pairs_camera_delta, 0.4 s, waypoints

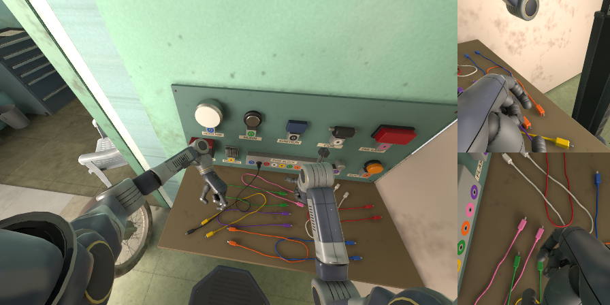R 259 132 671, -35 8 93, 77 58 24, 25, tips 17 19 106, 16 75 108, 7 43 74, -10 41 66, -21 39 59. L -65 214 641, -17 96 21, -87 -25 42, 25, tips 16 -19 106, 17 -74 108, 6 -44 74, -10 -40 66, -22 -39 60. Base. Camera 757, 0 -65 -76

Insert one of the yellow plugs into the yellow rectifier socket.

R: position x=+5 y=+0 z=-2 rotation rx=-0.1 ry=+0.2 rz=+0.0 grip=+1 thumb thumb_x=+0 thumb_y=+0 thumb_z=+0 index index_x=+0 index_y=+1 index_z=+0 middle middle_x=+0 middle_y=+0 middle_z=-1 ring ring_x=+0 ring_y=+0 ring_z=+0 little little_x=+0 little_y=+0 little_z=+0 | L: position x=-13 y=+63 z=+73 rotation rx=+9.0 ry=+16.6 rz=+21.3 grip=+1 thumb thumb_x=+0 thumb_y=+0 thumb_z=+0 index index_x=+0 index_y=+0 index_z=+0 middle middle_x=+0 middle_y=+0 middle_z=+0 ring ring_x=+0 ring_y=+0 ring_z=+0 little little_x=+1 little_y=+0 little_z=+0 | base forward=+0 left=+0 turn_left=+0.0
